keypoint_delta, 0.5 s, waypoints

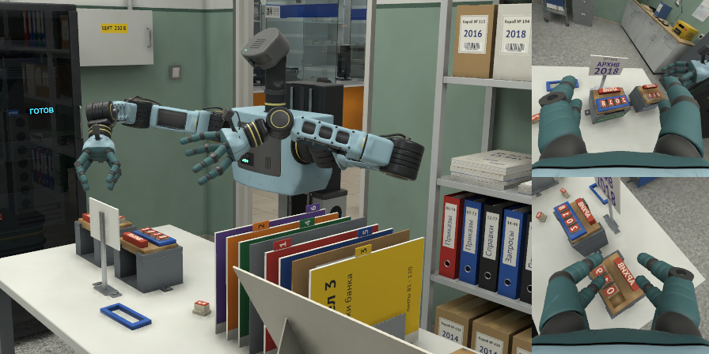R -433 390 1724, 9 73 -68, -99 0 -13, 44, tips 19 -30 131, 19 30 131, -19 31 132, -19 -30 131. L -165 299 1565, -91 38 -18, -32 -33 89, 112, tips 19 66 131, 19 -66 131, -19 -66 131, -19 66 131. Base. Camera 596, 0 21 98, 100 -1 0

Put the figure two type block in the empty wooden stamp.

R500500499496500501505500502i500500500m500500500r500500500 L500500500 B499501609
